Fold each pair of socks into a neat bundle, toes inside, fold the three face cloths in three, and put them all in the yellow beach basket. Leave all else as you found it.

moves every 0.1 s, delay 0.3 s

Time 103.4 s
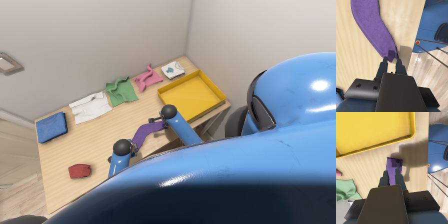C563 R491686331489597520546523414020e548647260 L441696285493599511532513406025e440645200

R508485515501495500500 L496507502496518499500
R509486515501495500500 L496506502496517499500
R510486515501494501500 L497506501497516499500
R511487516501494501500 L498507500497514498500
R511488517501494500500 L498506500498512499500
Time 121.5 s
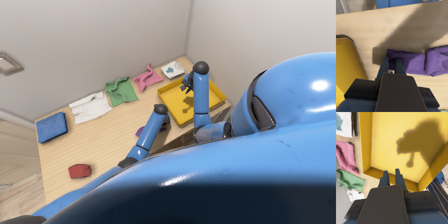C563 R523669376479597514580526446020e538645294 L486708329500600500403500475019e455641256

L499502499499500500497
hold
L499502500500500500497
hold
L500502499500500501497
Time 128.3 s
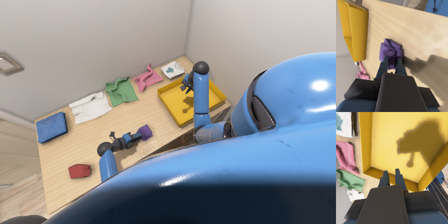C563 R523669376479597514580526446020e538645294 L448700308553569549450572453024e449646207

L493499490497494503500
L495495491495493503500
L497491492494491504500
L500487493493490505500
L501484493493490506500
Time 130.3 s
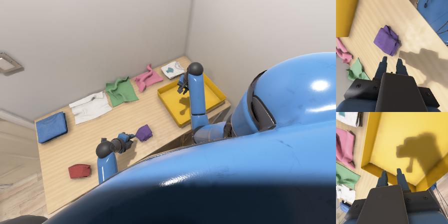C563 R515671375483597516592522468028e536645293 L440689303519588543468547418028e447645200

R481503499503483495500 L490495511496490501500
R481503499504483495500 L489496511496491501500
R481503499504483495500 L489496511496491502500
R480504499503482494500 L490495512496490502500
R480504499502482494500 L490496512496491502500
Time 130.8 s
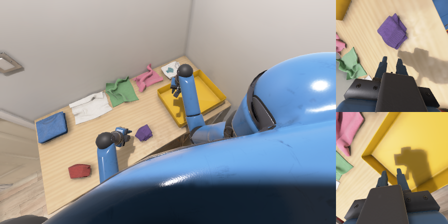C563 R505672375487597518599514497028e533645293 L435687309511592538481540410028e445647209

R481503499502483495500 L489497512496492501500
R482503499502484496500 L490497511497492501500
R482503498502484496500 L491498511498492501500
R483503498502484497500 L491499510498493500500
R484504498501485497500 L491499510498494500500
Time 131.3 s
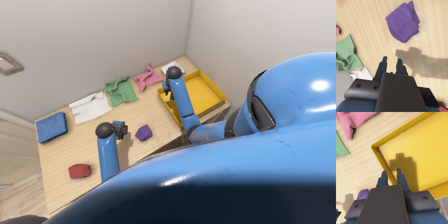C563 R495675374491598519595503530028e529644294 L429685315502594533496533406028e442648220

R484504498500485497500 L492499510498495500500
R483503498500484497500 L492500511498495500500
R483504498501484497500 L491501512497494499500
R482505498500483497500 L491501512497494499500
R482505498500483496500 L491501511497495499500
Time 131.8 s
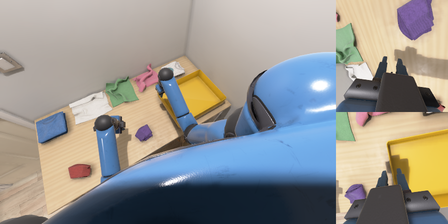C563 R485677373491598518582497558028e526644295 L424685321498596529507529405028e441648228

R481504497500483496500 L491501512497495499500
R481504497500482497500 L490500513497495499500
R481505497499482497500 L490501512497495500500
R481505497499482496500 L490502512497495500500
R481505497499482496500 L491502513497495499500
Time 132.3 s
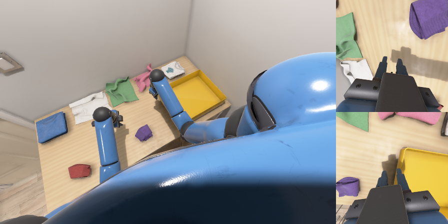C563 R474680372493599515555492583028e521642298 L418685329498597522518522404028e438647239

R481505497499482497500 L491501513496495499500
R482505497499482497500 L491501513496495499500
R482505497498482497500 L491501513497495499500
R482505497498483498500 L491502512497495499500
R483505497498483498500 L491502511496495499500
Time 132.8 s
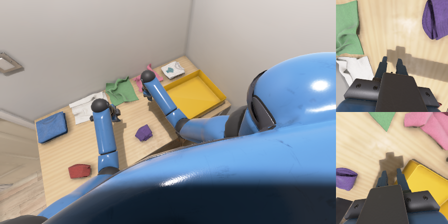C563 R463683370496599511522491597028e515639301 L413686336498599515528515405028e435644250

R484505497498484498500 L491501511496496499500
R484504497499485498500 L492501511497496499500
R485504497499485498500 L493502511497496499500
R485504498498486498500 L493502510497497500500
R486504498498487499500 L493501509497497500500
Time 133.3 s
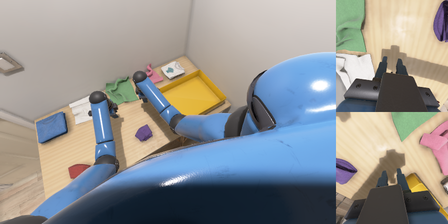C563 R454686368498600506490494599028e509636305 L408688342499600508537508407028e431639260

R488503498498488499500 L494501508497497499500
R490503497498489499500 L495501508498497499500
R490502498499490499500 L495501507498498500500
R491502498499491500500 L496501505498499500500
R493502498499493500500 L497501505499498499500
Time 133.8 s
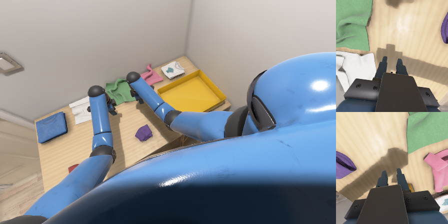C563 R447688367499600502467498594028e503632308 L405689347500600503542502409028e428635269

R495502498499495500500 L497501504
R496501499499496500500 L498500503499499500500
hold
hold
L500500500
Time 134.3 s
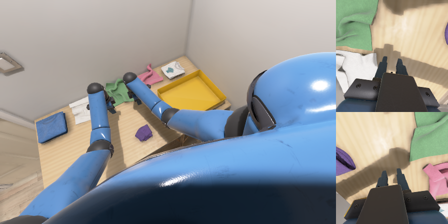C563 R444689366500600500457500590028e500630310 L403689350500600500544500410028e427632273

hold
L500499500
B504500500
B510500500
B517500500
B522500500
B526500500
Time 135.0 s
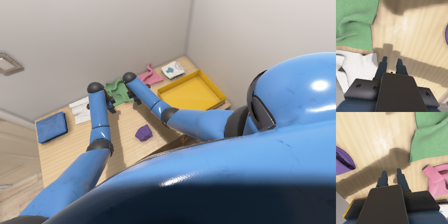C563 R444689367499600500457500590028e500630311 L403689350500600500544500410028e426631274

B527500500
B526500500
B523500500
B519500500
B512500500
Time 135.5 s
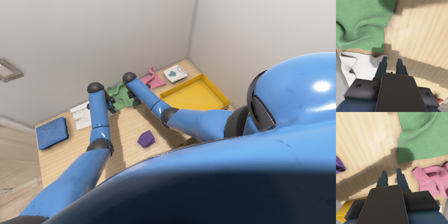C563 R444690366500600500457500590028e500629309 L403690349500600500544500410028e427631273

B506500500
hold
hold
hold
hold
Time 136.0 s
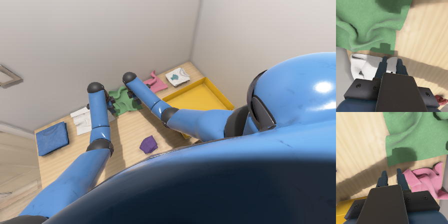C563 R444690366500600500457500590028e500629309 L403690349500600500544500410028e427631273

hold
R499507501500501500500 L499507502500499500500
R499513500500503500500 L499513502500498500500
R499518499500504500500 L499517503500497500500
R499521499500504500500 L499520504500496500500
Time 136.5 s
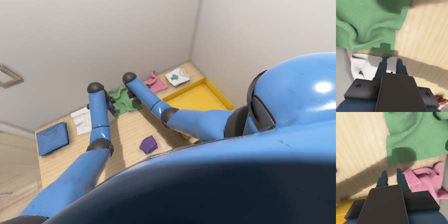C563 R444691367500600500457500590028e500629310 L403691350500600500544500410028e426631273

R499523499500504500500 L499523504500496500500
R499522500501504500500 L499523503500497500500
R499519500501503500500 L499519503
R499516500500502500500 L500516502501499501500
R499512500 L500512501501499501500
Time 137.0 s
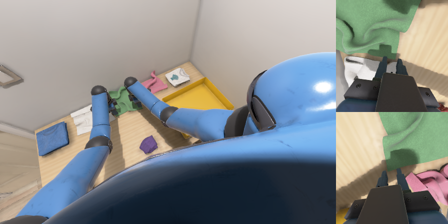C563 R443702366500600500465500594028e498628311 L402702352500600499550499413028e425628277

R500509499 L500508500500499500500
R500506499 L500506500
R500504500 L500505499
R500504500
hold
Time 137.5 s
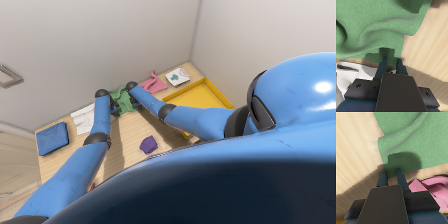C563 R443708366500600500466500594028e497626313 L402708353500600500551500414028e425626280

hold
R501504500500500500497 L500504499499500500497
L500504499500500500496
L500503499500500500508
R500504500499500499508
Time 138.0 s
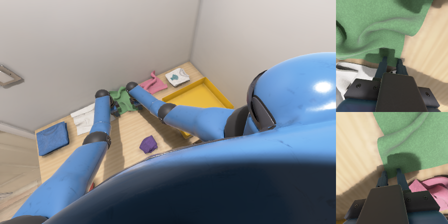C563 R442709367500600500466500594028e496626313 L402709353500600500551500414028e424626281

R501504499499500499497 L500504499499500499497
R501504499
hold
R501504499500500500508
hold
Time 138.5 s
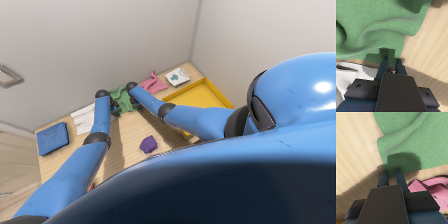C563 R442709367500600500466500594026e496625313 L402709353500600500551500414026e424626280

R501504499499500499497 L500503499499500500497
hold
L500504499499500500497
R501504499500500500497
L501503499500500500497
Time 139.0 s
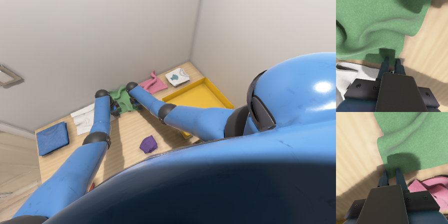C563 R442709367500600500467500594023e496625313 L402709353500600500551500414020e424626280

R501504499499499499497
L500504499499500500497
R501504499500500500497
hold
R501504499499500499497
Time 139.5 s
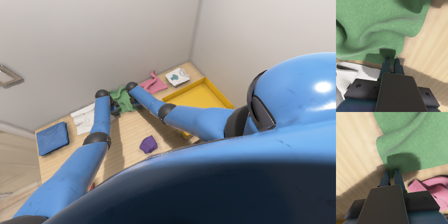C563 R442709367500600500466500594016e496625314 L402709353499600501552501414013e424626280

R501504499499500499500
R501504499499500500497
hold
R501504499500500499497
hold
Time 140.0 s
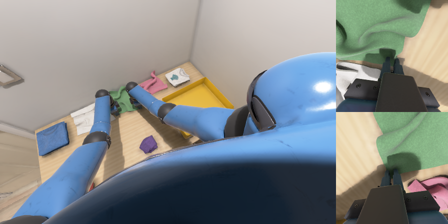C563 R442709367500600500466500594008e496625313 L402709353499600500552500414013e424626281

hold
R501503499 L500503499500500499497
hold
R501503500
hold
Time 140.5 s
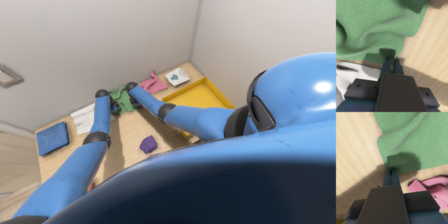C563 R442709367500600501466499594003e496625313 L402709353500600500552501414013e424626280

L501503499499500500497
hold
hold
hold
L500503499500500500497
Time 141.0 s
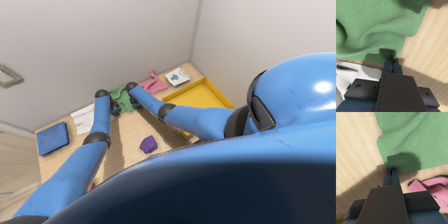C563 R442709367500600501466499594003e496625313 L402709353500600500552500414009e424626280

hold
hold
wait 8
R501500499 L501500498
R501498499 L501498498
R501494499 L501494498
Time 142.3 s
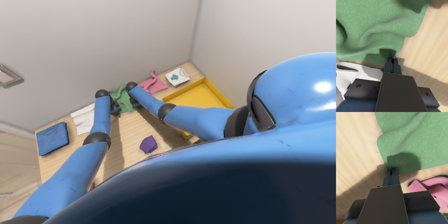C563 R442708367500600501466500594003e496625313 L402708353500600501552501414005e424626280

R501490499500500500497 L501490497
R502488499 L501488497
R502488499 L501487496
R501486499500499501507 L501486495500501500500
R502483499501498501500 L501484495501502501500
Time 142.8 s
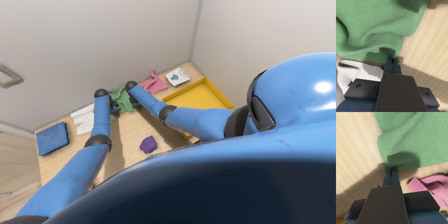C563 R443704366500600500466500594002e498628311 L403704351500600500552500414005e425629277

R503481498503497501500 L501481494502503501500
R503478498504496501500 L502478493503503502500
R503478498504496501500 L502478492504503502500
R502480498504496501500 L502480492504504502500
R502484498503496501500 L501484494503504502500
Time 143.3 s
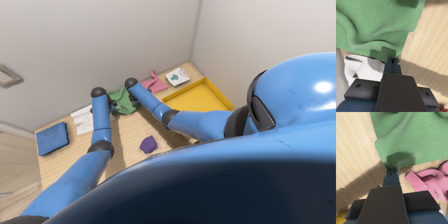C563 R444695365498600504462495592003e502632306 L403695349498600504548504413005e428634270

R501489499502497501500 L500488496502502501500
R501495500 L500494498501501501500
hold
hold
R500499500
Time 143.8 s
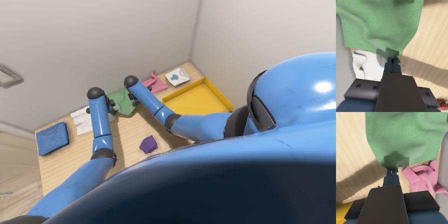C563 R445687365496599509457490590003e505634304 L404687346495599509543511410005e429637264

R500498500 L500499500
R501493499502500501500 L501493498502500500500
R504486499504500502500 L501486497504500501500
R506480498505500503500 L502480495505500502500
R507475497506500503500 L503475493506500503500
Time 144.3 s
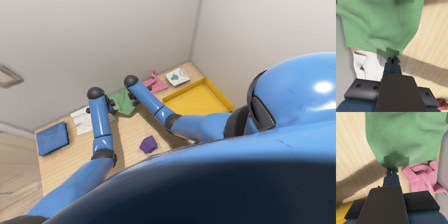C563 R445686365495599510457489590003e505635303 L404686346495599510543511411005e430638263

R508472497507500503500 L503471493507500504500
R507470497507500503500 L502470494507500504500
R506471497507500503500 L502471495506500503500
R506472497507500503500 L502472495506500503500
R505473497507500503500 L502473495507500503500
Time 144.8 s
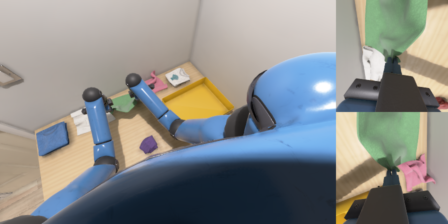C563 R449670364489597523458474587003e510639298 L405670342488597523542526413005e432641257

R504472498507500503500 L502473495507500503500
R504472497507500503500 L501472496506500503500
R504471497507500503500 L501471496507500503500
R504471497507500503500 L500471496507500503500
R504472497506500503500 L500472496506500503500
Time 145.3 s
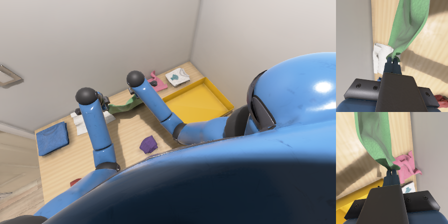C563 R452654362483592536460460583003e513641294 L406654340483592536540540417005e434642254

R503475498506500503500 L500474497506500503500
R502478499505500502500 L501478497505500503500
R502484498504500502500 L501484497504500502500
R501488499503500502500 L500488499503500502500
hold
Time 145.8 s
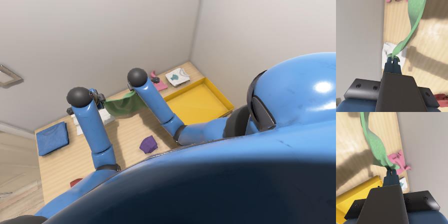C563 R454641361478587545462450578003e513641293 L406641338478587545537550422005e434643253

R500498500 L500498500
hold
hold
hold
hold
